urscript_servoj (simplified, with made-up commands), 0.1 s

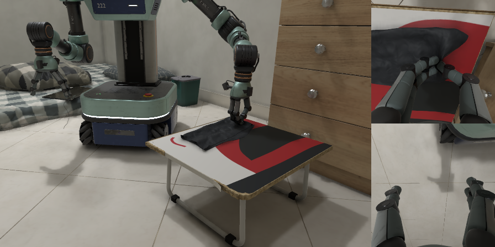R joints -13 0 128 0 -115 -90, 328 -238 297, 0 0 -100, 0 100 0, 126, tips 0 -75 146, 12 74 147, -12 74 147. L joints -8 50 87 52 -80 -46, 381 509 228, 1 -3 -100, -73 69 -3, 0, tips 0 16 143, 12 3 144, -12 3 144. Torso joints 194. Camera 1352 424 559, -94 -10 -34, -11 99 0
right: servoj([-0.2206, 0.0024, 2.2334, 0.0025, -2.0087, -1.5691])
right: rq_move(0)
right: set_thumb([0.000, -0.075, 0.146])
right: set_index([0.012, 0.074, 0.147])
right: set_middle([-0.012, 0.074, 0.147])
left: servoj([-0.1342, 0.8676, 1.5247, 0.9030, -1.3992, -0.7963])
left: rq_move(255)
left: set_thumb([0.000, 0.016, 0.143])
left: set_index([0.012, 0.003, 0.144])
left: set_middle([-0.012, 0.003, 0.144])
set_torso([0.194])

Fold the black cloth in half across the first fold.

left: servoj([-0.1369, 0.9129, 1.6138, 0.9105, -1.4380, -0.7220])
left: set_thumb([0.000, -0.003, 0.134])
left: set_index([0.012, 0.017, 0.136])
left: set_middle([-0.012, 0.018, 0.136])
